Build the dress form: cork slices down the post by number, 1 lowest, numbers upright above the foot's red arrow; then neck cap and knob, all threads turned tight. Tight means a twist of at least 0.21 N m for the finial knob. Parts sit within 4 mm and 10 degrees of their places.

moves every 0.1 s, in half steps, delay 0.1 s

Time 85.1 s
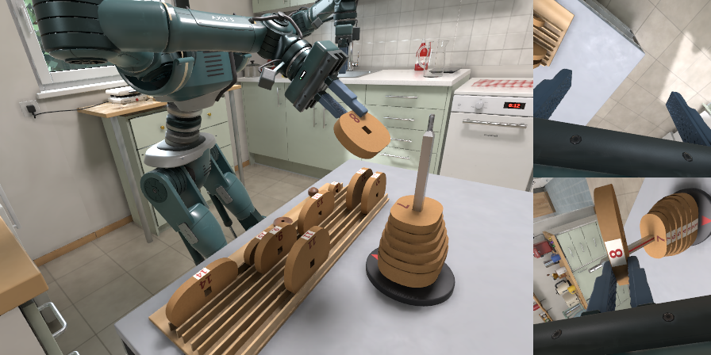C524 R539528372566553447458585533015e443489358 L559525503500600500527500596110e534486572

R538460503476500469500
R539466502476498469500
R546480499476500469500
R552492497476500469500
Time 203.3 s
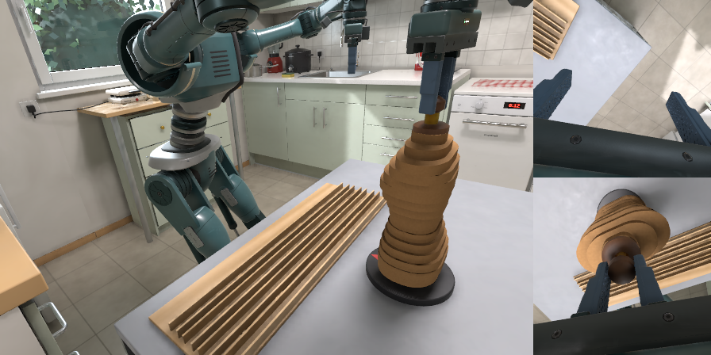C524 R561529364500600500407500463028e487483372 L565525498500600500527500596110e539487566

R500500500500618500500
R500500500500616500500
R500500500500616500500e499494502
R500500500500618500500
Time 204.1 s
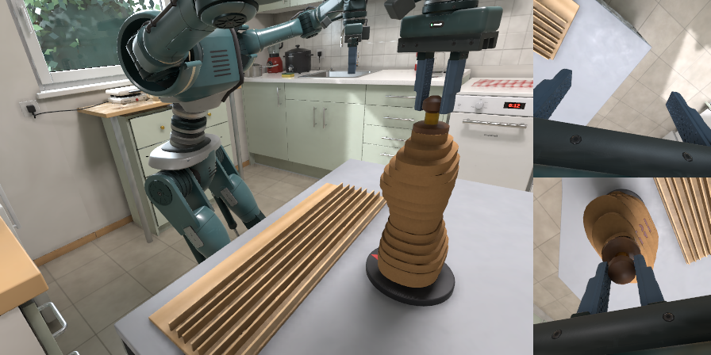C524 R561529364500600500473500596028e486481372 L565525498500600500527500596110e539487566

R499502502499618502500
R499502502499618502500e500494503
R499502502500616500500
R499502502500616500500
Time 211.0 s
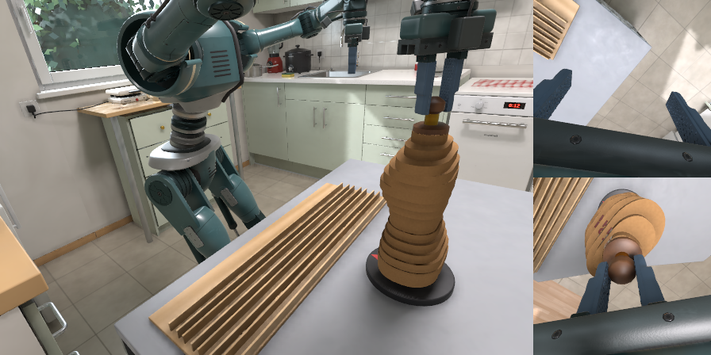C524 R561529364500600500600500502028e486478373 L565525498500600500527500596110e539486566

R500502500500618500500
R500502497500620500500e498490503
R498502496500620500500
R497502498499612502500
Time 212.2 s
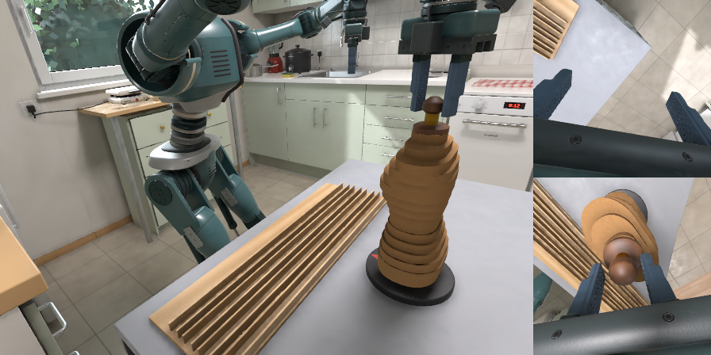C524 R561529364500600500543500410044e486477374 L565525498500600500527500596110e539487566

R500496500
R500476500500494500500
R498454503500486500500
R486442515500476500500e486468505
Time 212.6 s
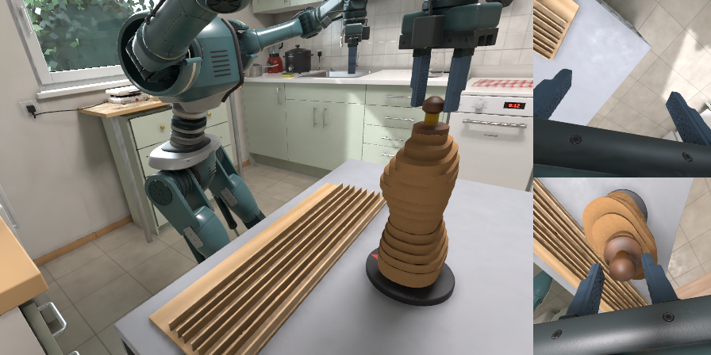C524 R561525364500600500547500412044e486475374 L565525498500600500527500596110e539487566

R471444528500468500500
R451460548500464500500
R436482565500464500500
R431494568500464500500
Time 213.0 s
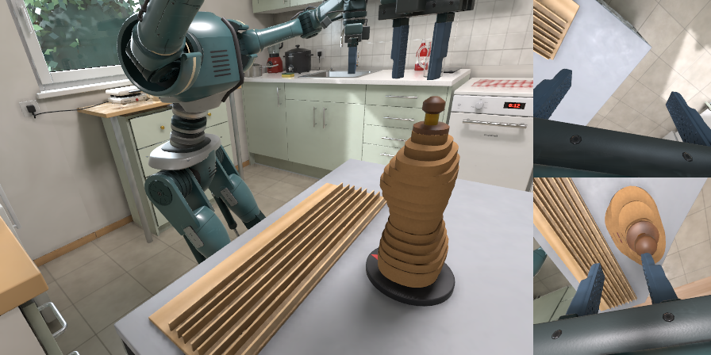C524 R550516375501600500569499428044e477469370 L565525498500600500527500596110e539487566

R438496563499466502500
R453496550500474503500e465490486
R466498535502482501500e478492493
R481500518502490501500
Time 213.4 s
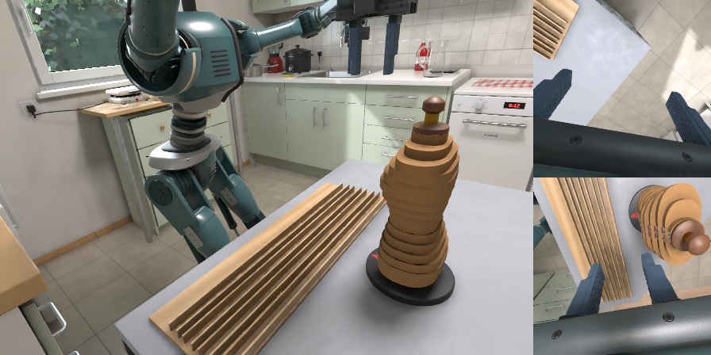C524 R541515384500600500580499440044e468467366 L565525498500600500527500596110e539487566

hold
hold
hold
hold
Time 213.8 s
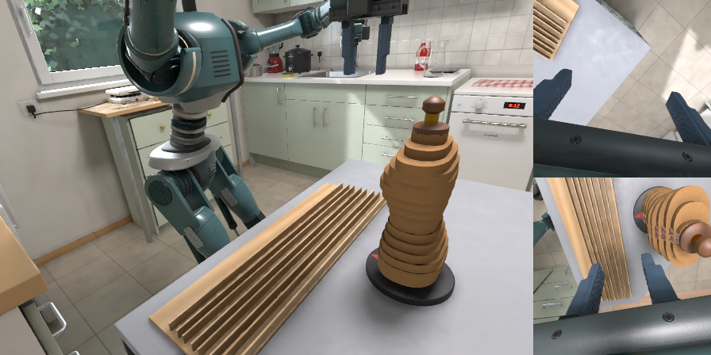C524 R541515385500600500581500442044e468467366 L565525498500600500527500596110e539487566

hold
hold
hold
hold
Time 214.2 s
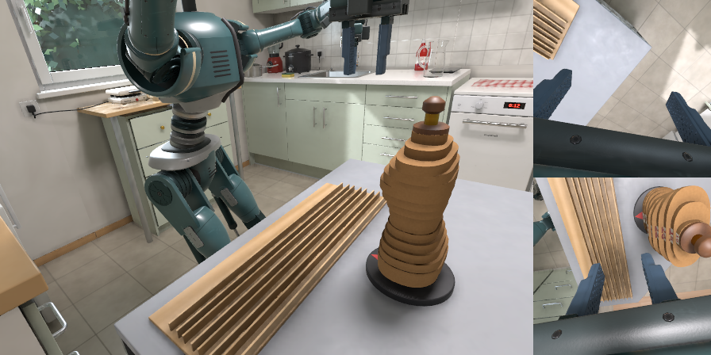C524 R541515385500600500581500441044e468467366 L565525498500600500527500596110e539487566

hold
hold
hold
hold
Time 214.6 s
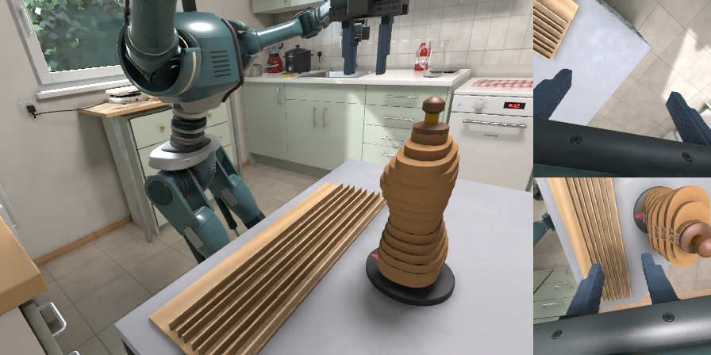C524 R541515385500600500581500441044e468467366 L565525498500600500527500596110e539487566

done
